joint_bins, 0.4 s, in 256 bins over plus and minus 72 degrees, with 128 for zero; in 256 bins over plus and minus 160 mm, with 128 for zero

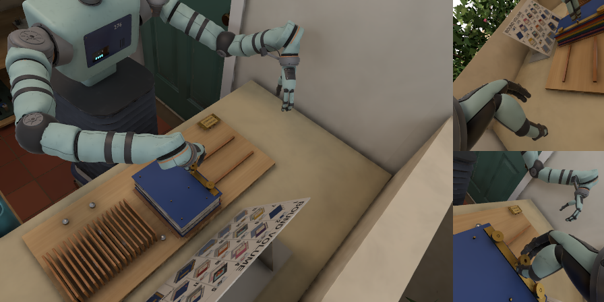R joints 89 55 -70 74 144 -79 -36, 592 -138 120, 0 0 -100, 0 100 0, 17, tips 13 24 104, 21 53 105, 5 54 105. L joints 70 32 0 70 89 -117 13, 668 229 167, 0 0 -100, -73 68 0, 60, tips 13 -3 104, 18 -76 105, 4 -76 105. Torso joints 181. Base. Camera 913 -549 858, -30 55 -78, 81 58 10

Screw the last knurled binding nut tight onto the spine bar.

128 125 128 124 130 125 126 7 128 128 128 128 128 128 128 128 128 128 128 128 128 128 128 128 189 128 128 128 128 128 128 128 128 128 128 128 128 128
